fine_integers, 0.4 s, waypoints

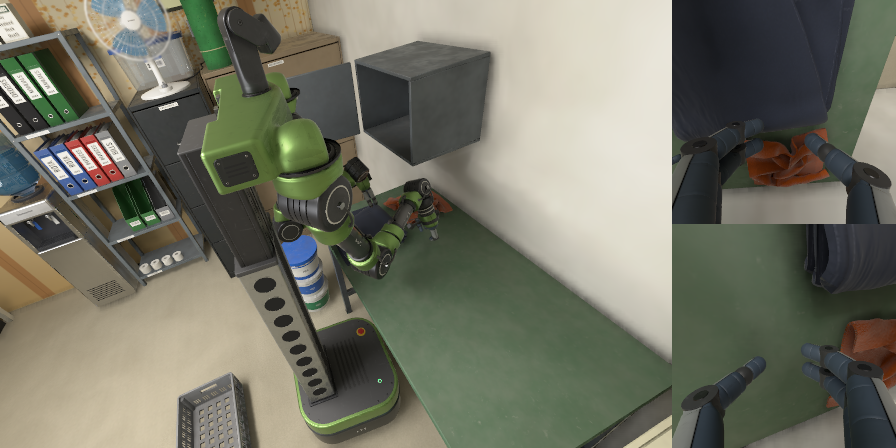R 512 97 51, 15 30 -94, -12 95 28, 38, tips 0 -28 146, 12 27 147, -12 27 147. L 358 324 132, 26 2 -97, 7 100 4, 44, tips 0 31 145, 12 -30 147, -12 -30 147. Base. Camera 45 -755 935, 10 77 -63, 95 -26 -18
51196,9652,5103,-1451,29376,4374,3805,0,-2839,14565,1152,2681,14664,-1151,2671,14689,35846,32429,13171,1112,28781,493,4407,0,3135,14513,1151,-3005,14657,-1152,-2959,14659,0,0,0

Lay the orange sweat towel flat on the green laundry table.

51165,23349,2958,-1671,31054,5507,3782,0,-2846,14565,1151,2742,14666,-1151,2659,14694,35644,32787,13112,986,28797,497,4425,0,3153,14514,1152,-3024,14656,-1152,-2956,14656,-9,1,0
